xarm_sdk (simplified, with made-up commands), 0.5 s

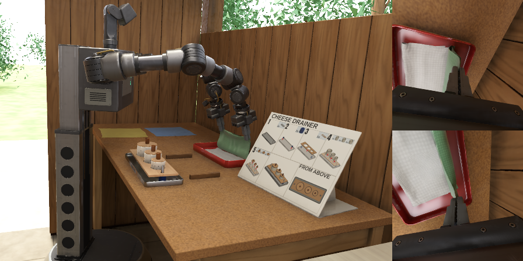R 713 -81 119, 27 15 -95, 83 47 31, 2. L 604 108 119, 27 16 -95, 83 47 31, 2. Base. Camera 481 -1706 458, 0 98 -19, 100 2 6
right.set_servo_cartesian([712.6, -81.1, 119.5, 162.2, -0.1, 119.5])
right.set_gripper_position(15)
left.set_servo_cartesian([604.3, 108.3, 119.4, 162.1, -0.2, 119.8])
left.set_gripper_position(16)
base.move(0.0, 0.0, 0.0)

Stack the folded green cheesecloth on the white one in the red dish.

right.set_servo_cartesian([682.3, -98.1, 91.5, 166.5, 0.0, 119.6])
right.set_gripper_position(0)
left.set_servo_cartesian([573.9, 91.6, 92.3, 166.3, -0.2, 119.3])
left.set_gripper_position(0)
